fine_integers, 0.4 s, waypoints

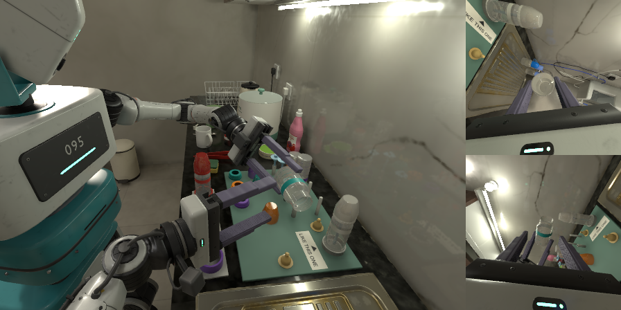R 528 0 274, 77 64 0, 0 0 -100, 80. L 577 87 271, 68 -69 -26, 46 11 88, 55. Base. Camera 498 -359 589, -9 86 -51, 99 12 3
52765,-11,27439,-14583,6897,-6873,7952,57726,8708,27148,15242,10368,2512,5530,0,0,0

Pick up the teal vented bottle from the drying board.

52742,17,27385,-14582,6901,-6873,7952,57418,8385,27380,14931,10401,2343,5256,-18,0,-1
